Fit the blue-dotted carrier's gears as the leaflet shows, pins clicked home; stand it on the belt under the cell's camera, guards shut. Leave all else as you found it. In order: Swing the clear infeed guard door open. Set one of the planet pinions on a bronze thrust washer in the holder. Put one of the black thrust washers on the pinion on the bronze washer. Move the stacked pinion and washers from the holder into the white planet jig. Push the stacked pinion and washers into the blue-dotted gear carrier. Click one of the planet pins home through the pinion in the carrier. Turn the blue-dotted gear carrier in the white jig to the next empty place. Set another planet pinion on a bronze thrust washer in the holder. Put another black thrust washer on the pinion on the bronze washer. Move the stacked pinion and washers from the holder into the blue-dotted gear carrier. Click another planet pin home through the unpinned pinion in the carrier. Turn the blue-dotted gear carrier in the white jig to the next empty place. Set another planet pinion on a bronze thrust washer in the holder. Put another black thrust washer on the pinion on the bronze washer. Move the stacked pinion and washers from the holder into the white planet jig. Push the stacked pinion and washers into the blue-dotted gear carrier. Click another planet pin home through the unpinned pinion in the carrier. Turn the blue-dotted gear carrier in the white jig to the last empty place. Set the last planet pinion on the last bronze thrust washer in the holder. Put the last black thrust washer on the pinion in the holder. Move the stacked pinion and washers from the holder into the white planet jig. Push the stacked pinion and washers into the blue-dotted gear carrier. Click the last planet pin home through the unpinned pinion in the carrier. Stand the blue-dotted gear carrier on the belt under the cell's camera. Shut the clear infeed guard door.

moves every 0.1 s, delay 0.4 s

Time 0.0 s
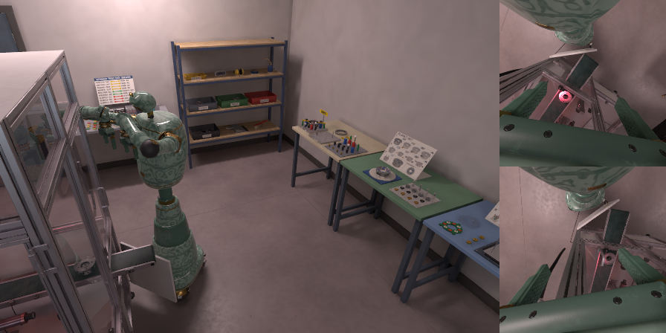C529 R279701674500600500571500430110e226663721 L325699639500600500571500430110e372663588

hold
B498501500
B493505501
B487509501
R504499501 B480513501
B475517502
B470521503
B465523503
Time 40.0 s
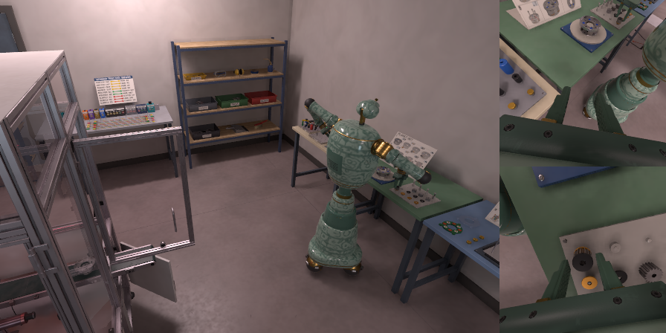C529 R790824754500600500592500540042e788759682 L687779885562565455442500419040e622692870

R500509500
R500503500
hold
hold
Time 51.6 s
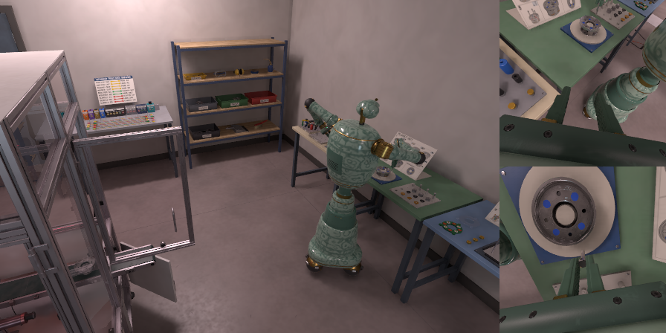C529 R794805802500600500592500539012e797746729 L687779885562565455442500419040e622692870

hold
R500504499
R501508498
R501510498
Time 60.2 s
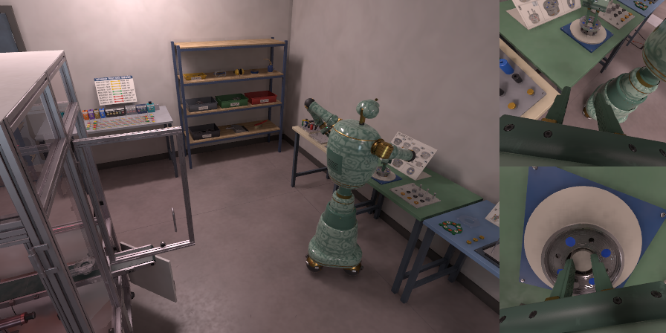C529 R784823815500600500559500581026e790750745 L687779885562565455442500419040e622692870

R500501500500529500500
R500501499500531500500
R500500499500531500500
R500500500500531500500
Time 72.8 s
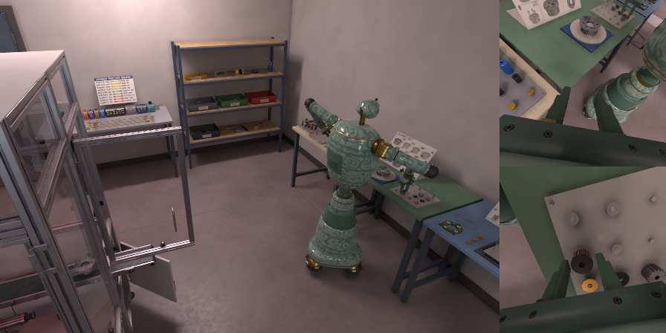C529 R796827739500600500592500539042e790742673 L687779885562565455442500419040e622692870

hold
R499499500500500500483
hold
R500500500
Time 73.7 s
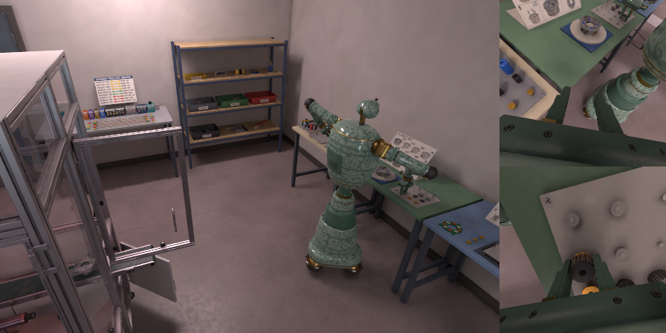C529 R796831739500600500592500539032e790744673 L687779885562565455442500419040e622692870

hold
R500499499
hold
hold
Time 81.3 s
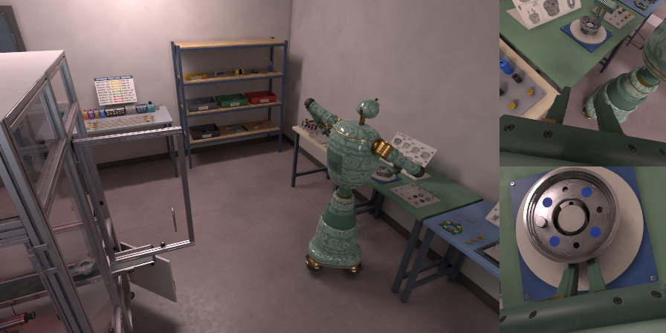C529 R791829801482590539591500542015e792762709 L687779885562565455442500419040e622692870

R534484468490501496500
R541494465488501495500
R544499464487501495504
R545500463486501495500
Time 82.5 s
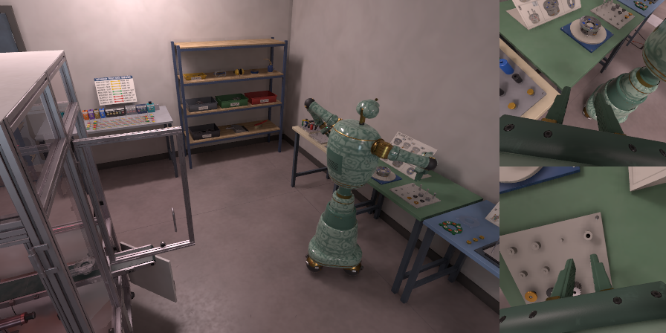C529 R833815761497600505592501540025e800740697 L687779885562565455442500419040e622692870

hold
hold
R500505499
R500509497
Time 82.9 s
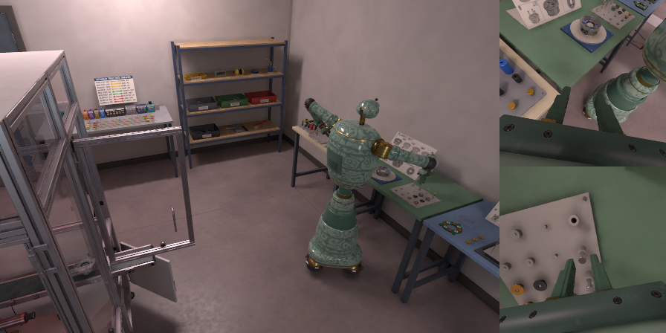C529 R837818757500600500592500539025e800740699 L687779885562565455442500419040e622692870

R500509498
R500506499
R500503500
hold
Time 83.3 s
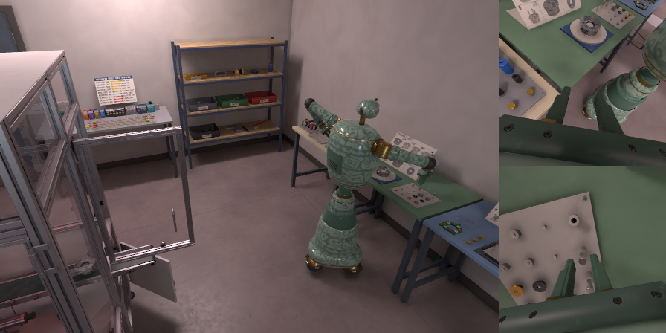C529 R837820757500600500592500539025e800741699 L687779885562565455442500419040e622692870

hold
R500500499500500500475
hold
hold
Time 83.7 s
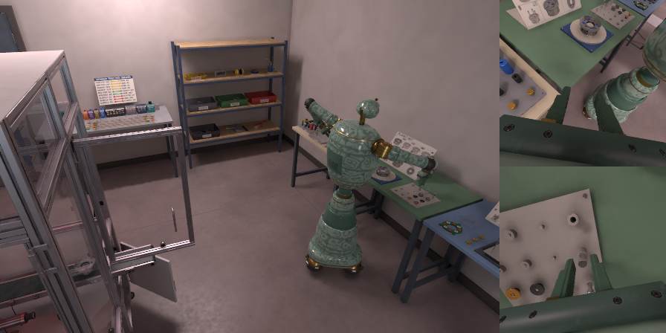C529 R838822757500600500592500539025e799742699 L687779885562565455442500419040e622692870

hold
R499497500
R499486500
R499475502
R491474509
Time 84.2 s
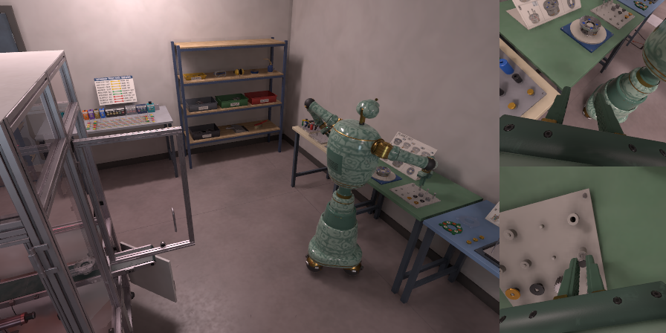C529 R838822757500600500592500539012e799742699 L687779885562565455442500419040e622692870

R482479518
R473485528
R466489536
R463490539e502503521
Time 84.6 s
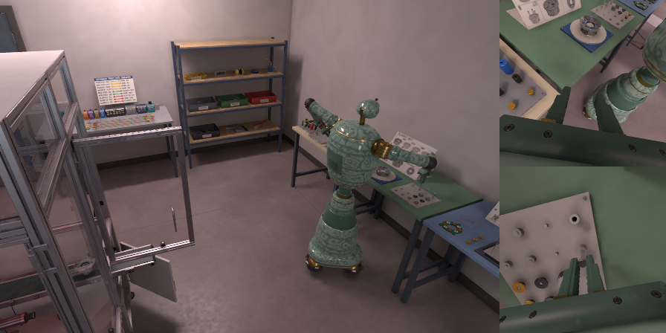C529 R837816757500600500592500539012e800739698 L687779885562565455442500419040e622692870

R463491538
R463493538
R463493539500499500500
R463496539
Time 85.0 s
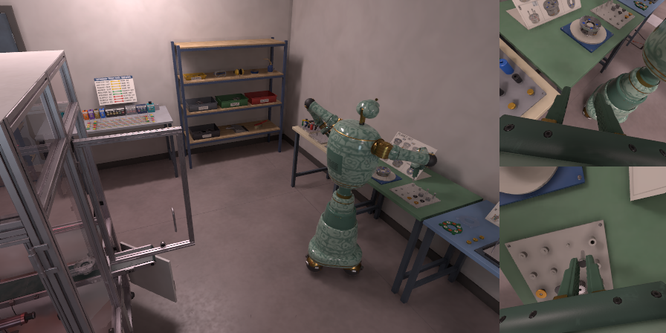C529 R824809770500600500592500539012e801736702 L687779885562565455442500419040e622692870

R462498539500499500500
R462499539501498500500
R464500538
R470504530500499501500
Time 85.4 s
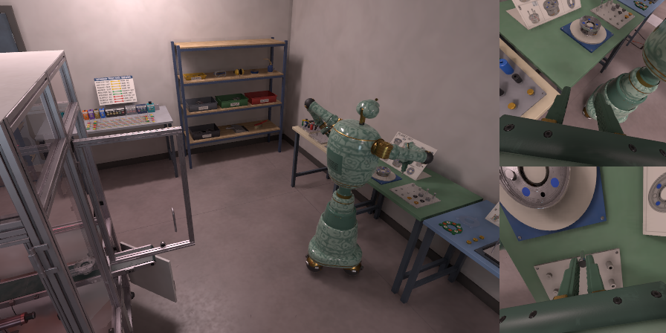C529 R808806787500600499592500540012e801737714 L687779885562565455442500419040e622692870

R479507521
R489505511
hold
hold
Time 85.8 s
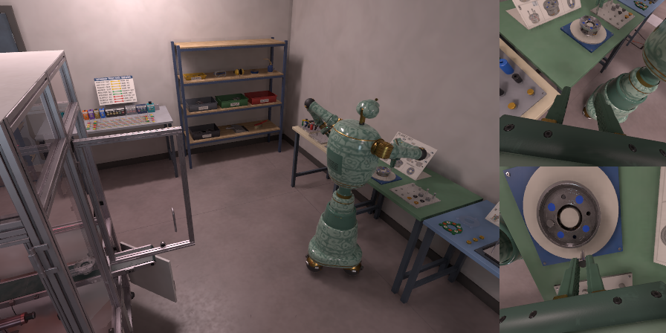C529 R792806803500600500591500541012e799739729 L687779885562565455442500419040e622692870

hold
R501504499
R502508498
R501510498
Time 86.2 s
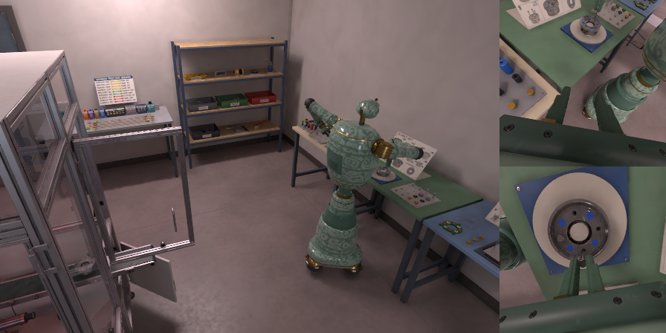C529 R788808807500600499591500542012e797740736 L687779885562565455442500419040e622692870

R501510498
R500512499
R500513500
R500512500
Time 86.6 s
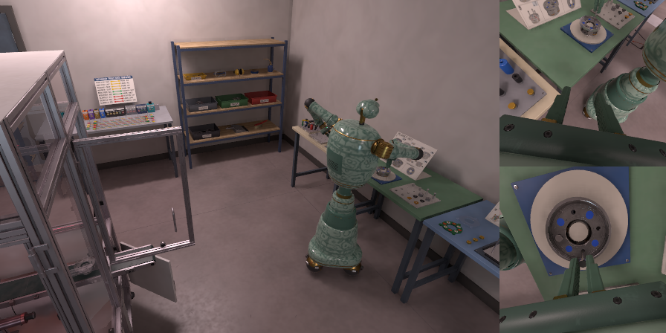C529 R788810807500600499591501542012e796741736 L687779885562565455442500419040e622692870

R500510499
R500508499
hold
hold
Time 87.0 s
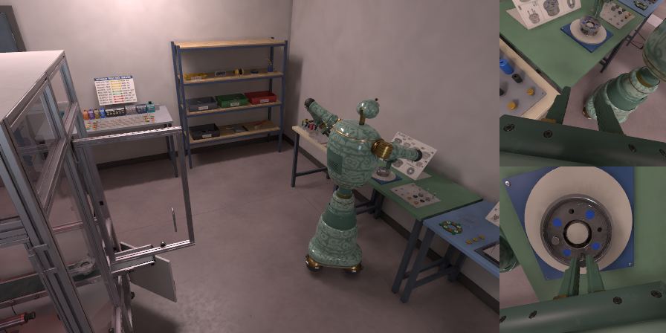C529 R789815807500600499591501542012e796744736 L687779885562565455442500419040e622692870

R499504501
R498505502
R498507501
R499509501
R499512501
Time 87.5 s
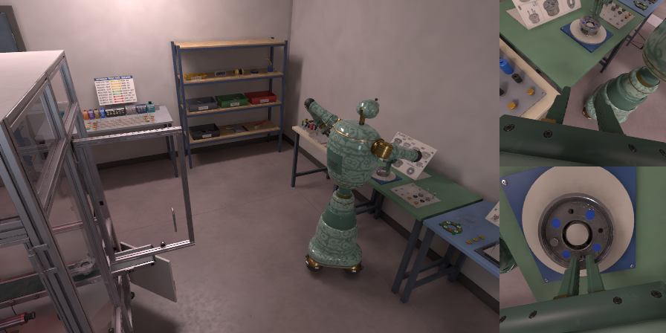C529 R788817807500600500591500542012e795746736 L687779885562565455442500419040e622692870

R499512501
R498511501
R498511501
R498511501
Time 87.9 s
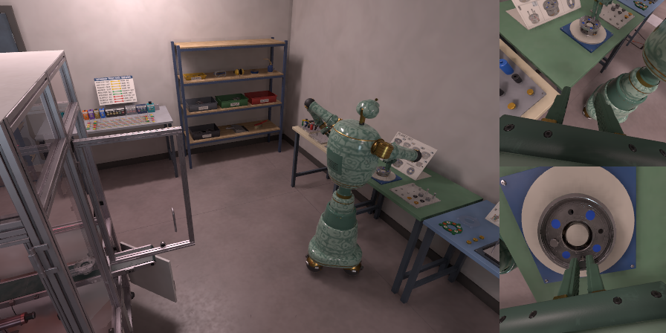C529 R788817807500600499591500541012e795746736 L687779885562565455442500419040e622692870

R499511501e497510499
hold
hold
hold
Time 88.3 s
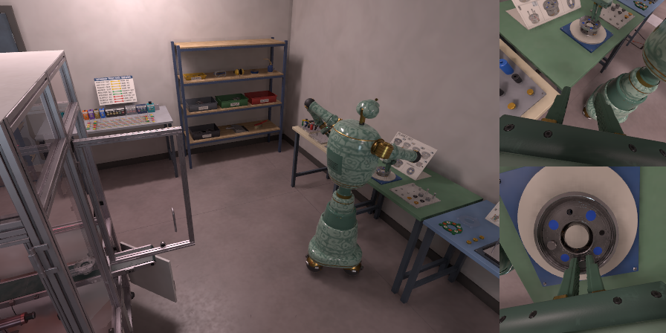C529 R788820807500600499591500541012e794747737 L687779885562565455442500419040e622692870

R498503501
R498499502
hold
hold
hold
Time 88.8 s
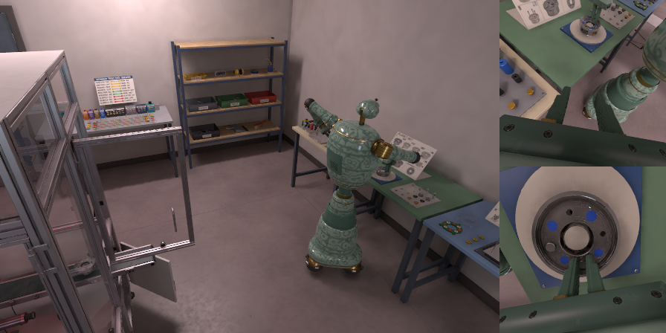C529 R788821807500600500591500541012e794749736 L687779885562565455442500419040e622692870

R498499501501499500510
R498499501501499500507
R499499501500500500500
R500499500
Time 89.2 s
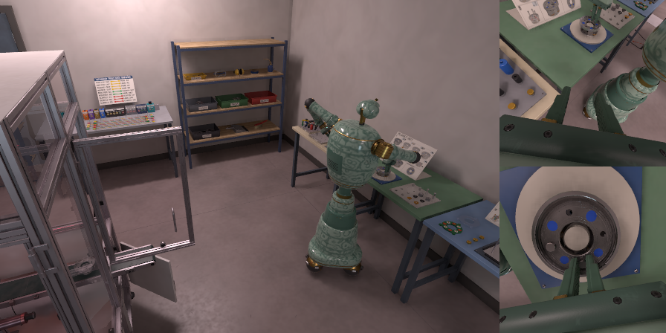C529 R788821807500600499591500541012e794749737 L687779885562565455442500419040e622692870

R500496500500499500500
R499490501500497500500
R498489504500492500500
R497495507500487500500
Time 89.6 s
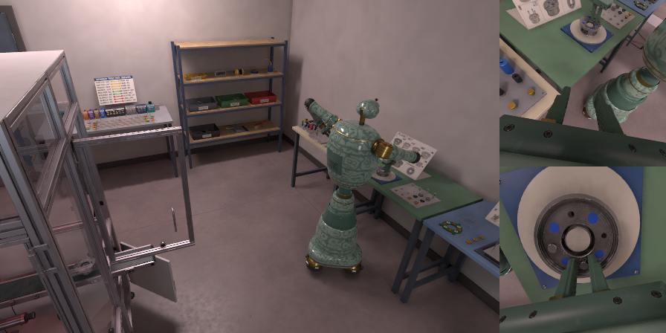C529 R788821808500600500591500542019e794749737 L687779885562565455442500419040e622692870

R496499509500484500500
R496501509500484500500
R495501509500483500500
R496501508500483500500
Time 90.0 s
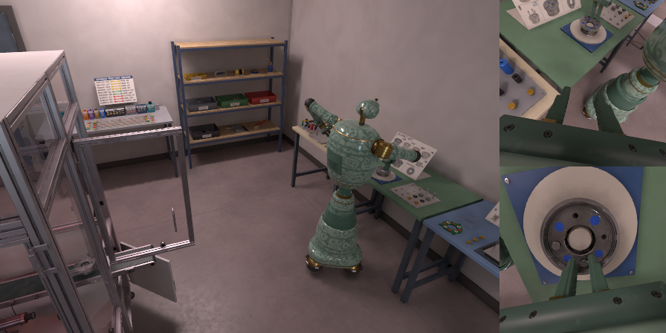C529 R787818809500600500587500550019e794747737 L687779885562565455442500419040e622692870

R495501509500483500500
R496501509500483500500
R496500507500487501500
R499500503501494500500
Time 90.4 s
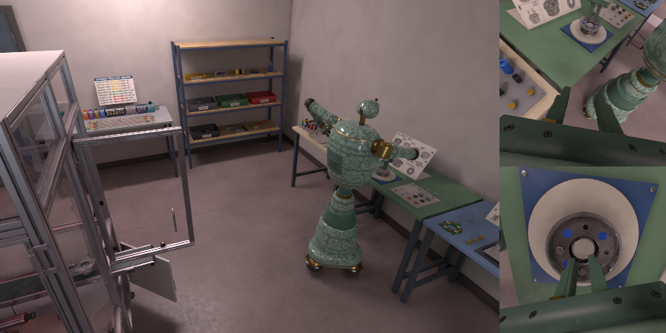C529 R785818813500600500572500570019e793745742 L687779885562565455442500419040e622692870

hold
R500500499500500500500
hold
hold
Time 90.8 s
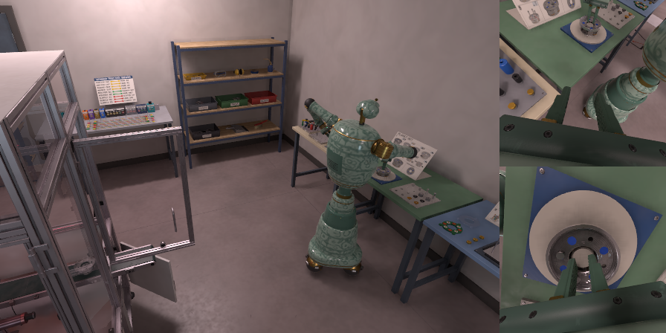C529 R784819816500600499557501582019e791744746 L687779885562565455442500419040e622692870

R500506499
R501512497
R502511498
R501506499500500500521
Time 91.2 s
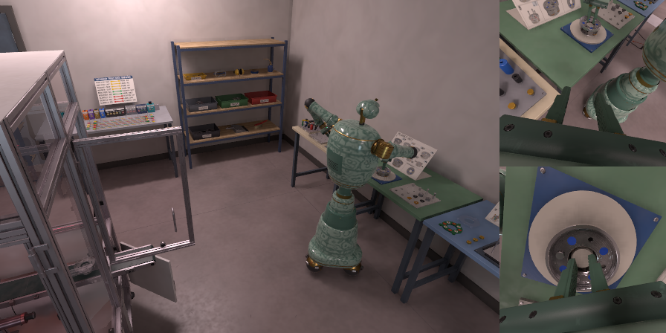C529 R784819816500600500555500583019e791744746 L687779885562565455442500419040e622692870

R500502500500501500500
hold
R500501500500502500500
hold
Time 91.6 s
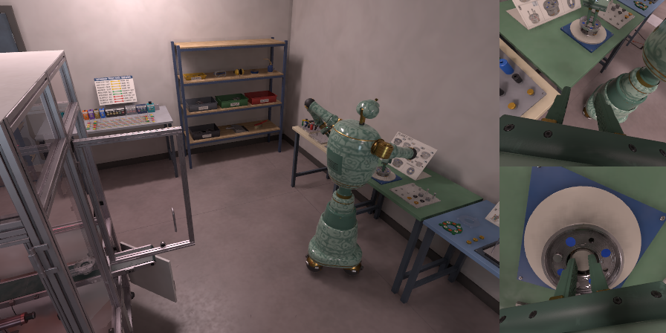C529 R785823815500600500555500583019e791746746 L687779885562565455442500419040e622692870

hold
R500501500500503500500
R500501500500510500500
R500501500500518500500
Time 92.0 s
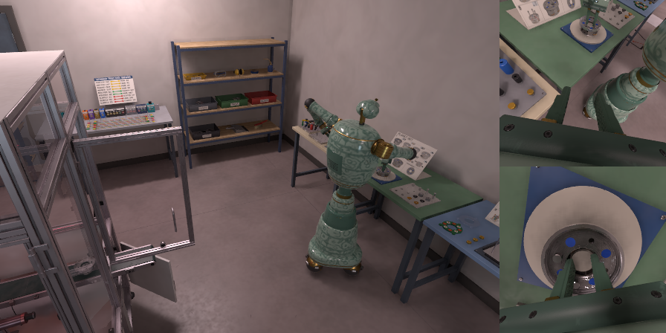C529 R784823815500600500556500583026e791746746 L687779885562565455442500419040e622692870

R500501499500525500500e498509497
R500501499500530500500
R500501500500531500500
R500500500500531500500
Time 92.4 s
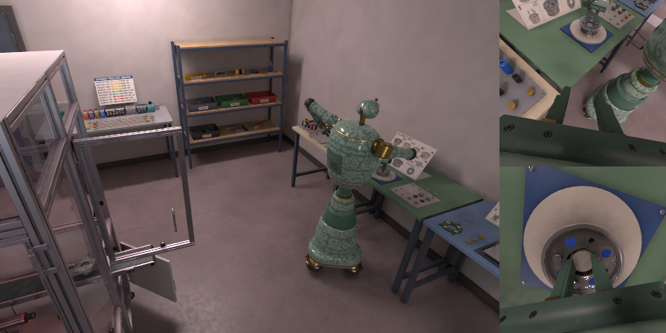C529 R784823815500600500564500577026e791747746 L687779885562565455442500419040e622692870

R500501500500531500500
R500501500500531500500
R501501499500531500500
R501501500500531500500
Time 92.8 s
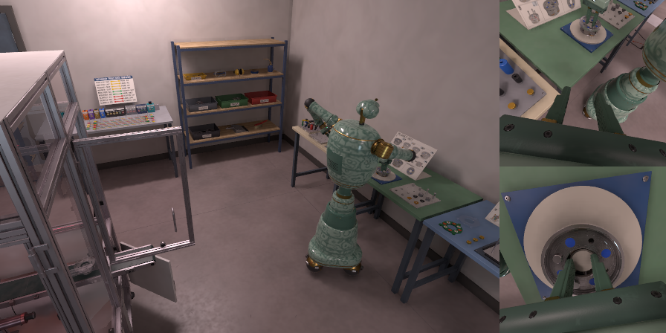C529 R784823815500600500587500549026e790750745 L687779885562565455442500419040e622692870

R500501500500531500500
R501501499500531500500
R500501499500531500500
R500501499499530500500
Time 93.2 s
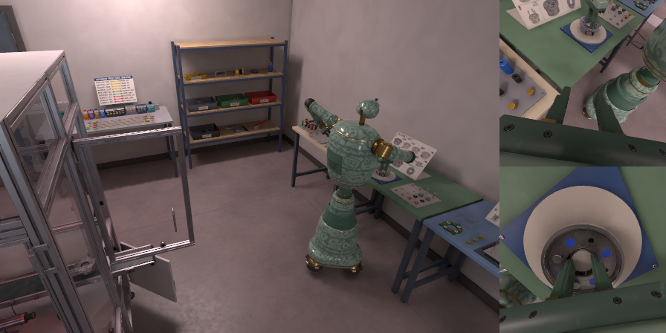C529 R784823815500600500600500499026e789752744 L687779885562565455442500419040e622692870

R500501499500525500500
R501501500500519500500
R500501499500510500500
R500501499500503500500
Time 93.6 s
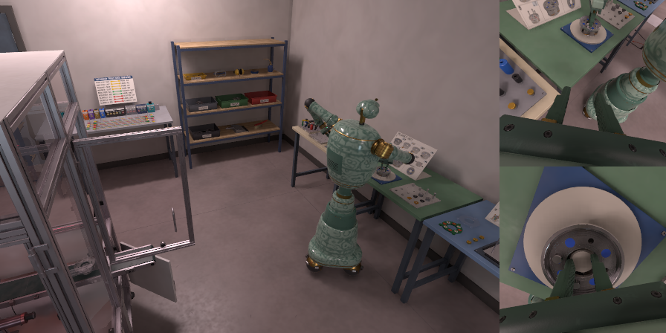C529 R784823815500600500589500455026e788755743 L687779885562565455442500419040e622692870

R500501499500501500490
R500501499500500500490
R500501499500500500490
hold
